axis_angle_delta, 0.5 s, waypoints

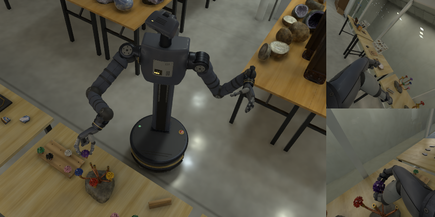R 732 -312 326, 77 13 -63, 18 -98 2, 36, tips 15 21 124, 24 72 125, 6 72 125, -10 43 56, -22 42 51. L 320 466 404, 69 -70 -18, -70 -71 4, 96, tips 15 12 123, 21 -106 124, 4 -106 125, -13 -107 122, -28 -104 102. Base. Camera 1415 115 1618, -62 -4 -78, -13 99 5

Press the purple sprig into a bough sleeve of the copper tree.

right position: 0.6 1.0 0.1; rotation: 0.56 -0.81 0.17 0.2; gripper: 2.1; thumb: 0.1 1.4 -0.3; index: 0.0 -0.6 -0.1; middle: 0.0 -0.8 -0.2; ring: 0.0 0.0 0.0; little: 0.1 -0.1 0.1
left position: -0.1 -0.1 0.1; rotation: 0.61 -0.61 -0.51 0.1
base: 0.0 0.0 0.0
